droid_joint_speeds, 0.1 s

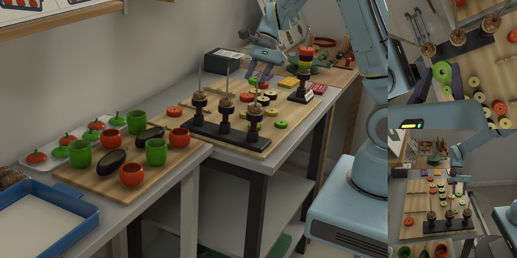R joints 0 23 -33 116 27 84 16, 467 -71 188, 13 60 -79, 98 -20 0, 38. Torso joints 465. Camera -20 1098 636, 45 -78 -45, -86 -51 2

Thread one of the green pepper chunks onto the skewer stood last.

[-0.15, -0.42, 0.11, -0.04, -0.57, 0.36, 0.11, 0.54, 0.000]
